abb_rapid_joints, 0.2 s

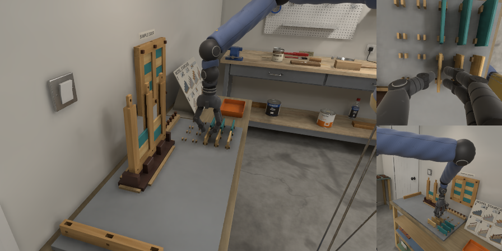R joints 91 51 -124 103 -59 -5 -40, 675 -380 81, -3 0 -100, -100 0 3, 17, tips 0 -21 176, 15 19 179, -15 19 178. Torso joints 882. Base. Camera 492 643 637, 23 -85 -46, -96 -28 4
MoveAbsJ [91.1,50.6,-123.9,102.9,-58.7,-5.0,-39.6], vmax, fine, tool0;
g_MoveTo 17.3;
Set_thumb [0.0,-20.7,176.4];
Set_index [15.2,19.1,178.5];
Set_middle [-15.2,19.0,177.7];
Set_torso [881.6];
Set_base [0.0,0.0,0.0];

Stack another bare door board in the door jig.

MoveAbsJ [89.7,50.2,-123.9,102.0,-57.6,-5.8,-40.2], vmax, fine, tool0;
g_MoveTo 8.1;
Set_thumb [0.0,-15.7,176.4];
Set_index [15.2,13.1,177.5];
Set_middle [-15.2,15.0,177.7];
